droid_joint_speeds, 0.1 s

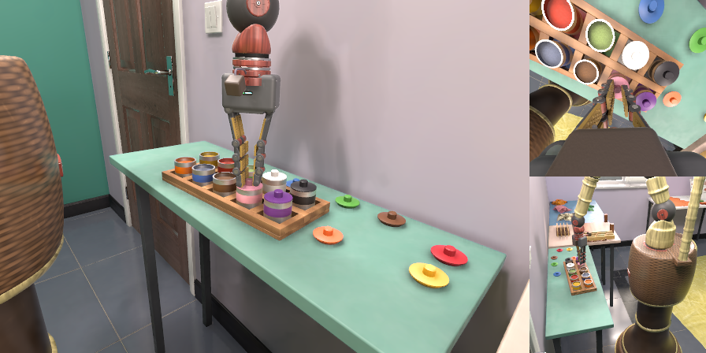R joints 23 21 44 93 0 21 -64, 487 -198 76, 0 0 -100, 66 -75 0, 14. Torso joints 330. Camera 184 -646 275, 56 75 -35, 81 -59 4

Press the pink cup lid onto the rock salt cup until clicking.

[0.00, -0.01, 0.00, 0.01, 0.00, 0.00, 0.00, 0.80, 0.001]
